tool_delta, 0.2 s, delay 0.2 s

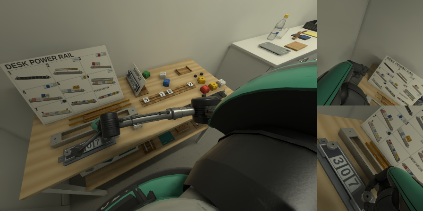R -228 498 223, 0 100 1, -79 -1 61, 8, tips 9 30 125, 21 62 126, 6 45 69, -10 41 62, -21 41 55. L -477 52 36, 42 57 70, 91 -25 -34, 96, tips 15 12 123, 21 -106 124, 4 -106 125, -13 -107 122, -28 -104 102. Base. Head -34 49. Camera 537, 2 78 63, 100 -2 0

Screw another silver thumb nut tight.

R500500500500500500501t506497500i495504500m500500500r500500500l500500500 L500500500 B500500500
